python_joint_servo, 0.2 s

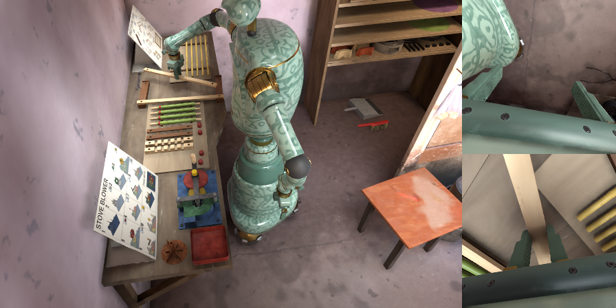R joints 49 75 -65 90 103 -84 -109, 403 -494 879, -1 1 -100, -54 -84 0, 25. L joints -24 62 -67 97 -14 -36 103, -22 361 636, 6 -4 -100, 8 100 -4, 110. Torso joints 376. Base. Camera 290 1253 2020, -7 -68 -73, -99 14 -4
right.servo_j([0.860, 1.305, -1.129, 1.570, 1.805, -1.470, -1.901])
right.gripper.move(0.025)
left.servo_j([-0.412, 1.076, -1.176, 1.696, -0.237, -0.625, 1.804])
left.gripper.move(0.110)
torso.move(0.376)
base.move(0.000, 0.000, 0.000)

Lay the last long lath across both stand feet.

right.servo_j([0.839, 1.325, -1.121, 1.564, 1.796, -1.448, -2.069])
right.gripper.move(0.015)
